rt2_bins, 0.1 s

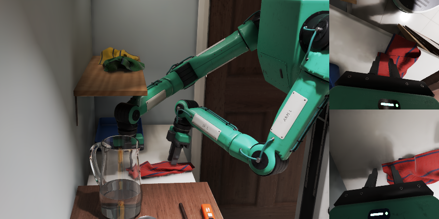R 637 -52 15, -1 0 -100, -99 -13 1, 40. L 466 -91 19, 24 5 -97, -24 97 -1, 27. Base. Camera 639 1175 618, -10 -95 -30, -99 10 2

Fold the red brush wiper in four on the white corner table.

0 128 128 128 128 128 128 162 128 128 127 128 128 128 193 128 128 128
